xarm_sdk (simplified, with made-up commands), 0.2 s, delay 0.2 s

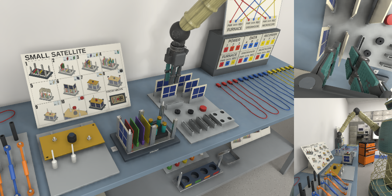R 757 -340 937, 1 0 -100, -89 46 -1, 24. Camera 333 580 1518, 42 -70 -57, -82 -56 9
arm.set_servo_cartesian([757.1, -340.4, 936.6, -179.6, 0.0, -117.4])
arm.set_gripper_position(182)

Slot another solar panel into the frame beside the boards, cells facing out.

arm.set_servo_cartesian([757.2, -338.6, 913.7, -179.9, 0.5, -117.4])
arm.set_gripper_position(15)
